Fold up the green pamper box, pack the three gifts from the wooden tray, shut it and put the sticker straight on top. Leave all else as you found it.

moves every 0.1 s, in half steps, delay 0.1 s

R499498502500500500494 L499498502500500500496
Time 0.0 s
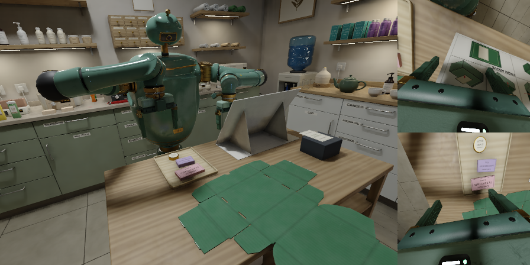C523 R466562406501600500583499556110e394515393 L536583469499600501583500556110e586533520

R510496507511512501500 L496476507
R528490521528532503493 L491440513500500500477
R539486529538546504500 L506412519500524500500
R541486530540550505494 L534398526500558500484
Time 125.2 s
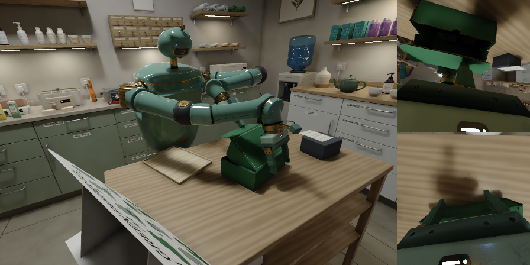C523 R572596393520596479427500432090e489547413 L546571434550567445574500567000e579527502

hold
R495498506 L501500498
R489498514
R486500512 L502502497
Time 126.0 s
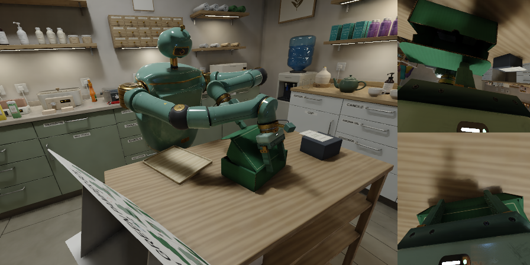C523 R569596395521595477426500432090e485550409 L548573432550567445574500567000e579529502

R498502503497498498500 L518518483
R499502502495498496500 L516516485
R499502502494498495500e490500490 L513516490
R503502500486498489500 L506522495
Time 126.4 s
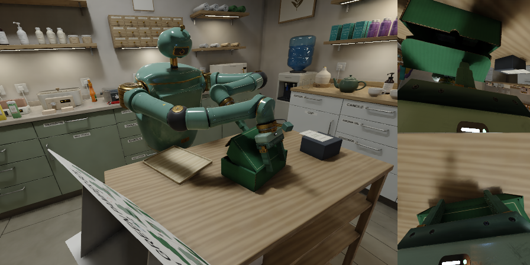C523 R569596395524594475426501433090e484551407 L551576429549567445574500567000e580533503

R504502498480498483500 L500530503
R503504500479498482500 L495536506
R503506500481498486500 L496530505
R504508498482498487500 L496526505
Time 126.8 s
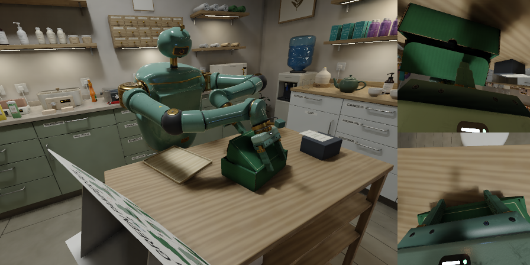C523 R570595395536585462426501433089e479552403 L550582430550567445574500567000e580537503

R504510498484498488500 L495524506
R502510497486498489500 L495520506
R502510497486498492500 L496518505
R504510495486498492500 L496514505
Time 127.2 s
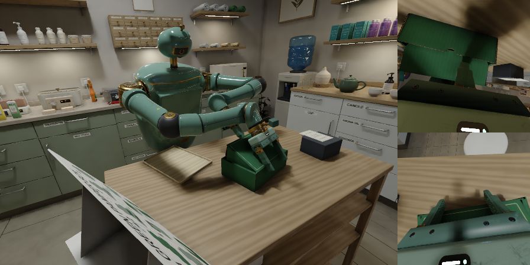C523 R571595394543578454426502433090e476555401 L549587431550567445574500567000e579540502

R502510497488498493500 L495510504
L496506502
hold
hold
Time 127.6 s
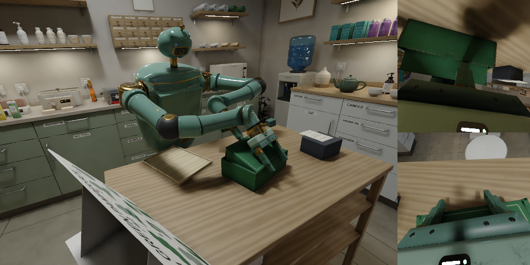C523 R571595394547573451426501432090e475556401 L548589432550567445574500567000e579542502

hold
R501510498494500498500 L490492517
R502510497491500496500 L483480532
R504510495489498492500 L497458538
R505510494484498488500 L521438538502498501500
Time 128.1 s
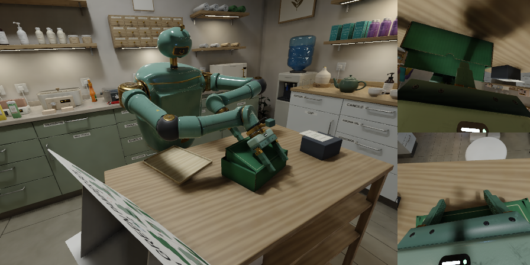C523 R571595393548571449426501432090e475556401 L546587435550567445574500567000e579541502

R504510491481500488500 L554428548513498512500
R507510490483500490500 L581430558524500518500
R508512489484500491500 L599442558526512505500
R507514490486500495500 L606456552524524485500
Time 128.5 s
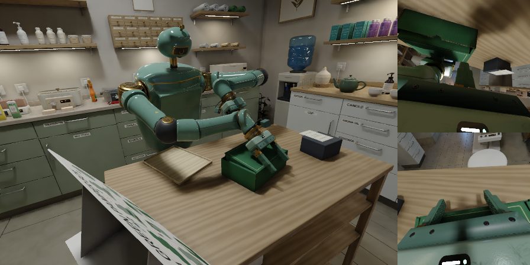C523 R572594393555561443427502432090e473559400 L556573446545575451574500567000e587531518

R503514492491500498500 L615470540519540462500
R502516494493500500500 L617484530515552444500
L620490527512558434500
R496508495495500504495 L617490527513560432500
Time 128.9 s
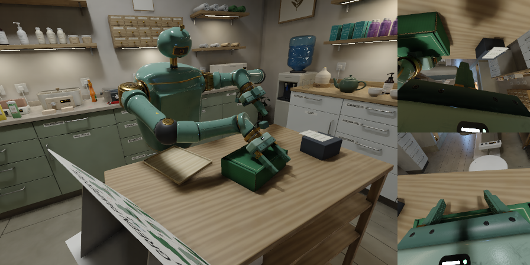C523 R573595392558556440427503432090e473560400 L579566455548571448586471542000e590535544

R487476490498500506500 L615490526511560431500
R468442486500500507483 L612490526511562431500
R445432487502500507500 L601490525511560436500
R426450489508502509487e449470457 L594492525510556440500
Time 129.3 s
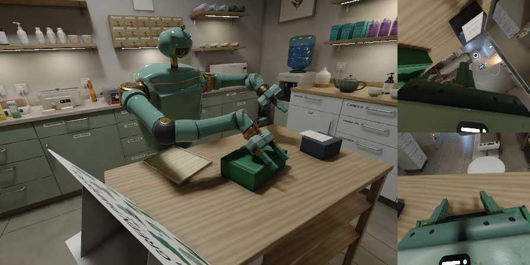C523 R570589390556558441427501432073e471557397 L604564460550551430571429500000e586540570

R431466489508502509500 L579494521509546452500
R450478490505500506500 L555494516505532466500
R460482493504500505500 L543496512503526472500
R464484495505500506500 L537498510504524475500
